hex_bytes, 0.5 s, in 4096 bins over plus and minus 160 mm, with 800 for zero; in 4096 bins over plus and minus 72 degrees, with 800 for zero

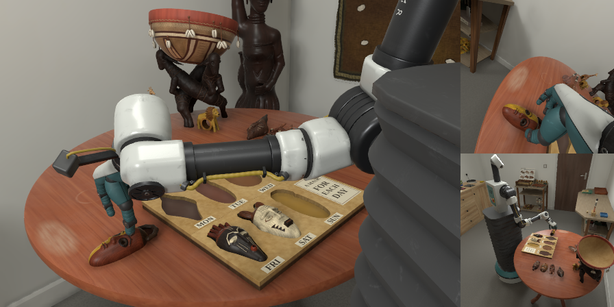R -207 372 549, -2 100 2, -65 -2 76, 37, tips 15 11 124, 15 82 125, 6 44 74, -10 40 66, -22 39 59. Base. Camera 436, -2 42 91, 100 4 0

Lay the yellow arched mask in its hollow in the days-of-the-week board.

7ED7F98278008008009CD800800800800800800800800800800800800800800800800800800
